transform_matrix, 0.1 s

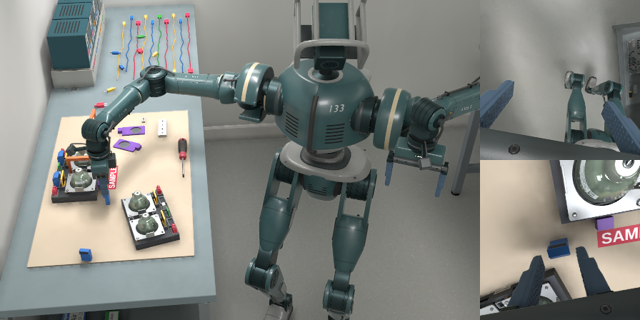R 384 -576 71, 0 0 -100, -88 -48 0, 40. L 365 316 323, 0 0 -100, 0 -100 0, 110. Base. Camera 1634 361 1339, -73 -29 -61, -36 93 -1
right matrix: 0.479 -0.878 -0.002 0.384 -0.878 -0.479 0.001 -0.576 -0.001 0.001 -1.000 0.071; gripper: 0.040
left matrix: 1.000 0.001 0.001 0.365 0.001 -1.000 0.000 0.316 0.001 0.000 -1.000 0.323; gripper: 0.110
base: 0.000 0.000 0.000

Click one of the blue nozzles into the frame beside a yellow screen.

right matrix: 0.481 -0.877 -0.003 0.385 -0.877 -0.481 0.001 -0.576 -0.002 0.003 -1.000 0.070
left matrix: 1.000 0.001 0.001 0.365 0.001 -1.000 0.000 0.316 0.001 0.000 -1.000 0.324
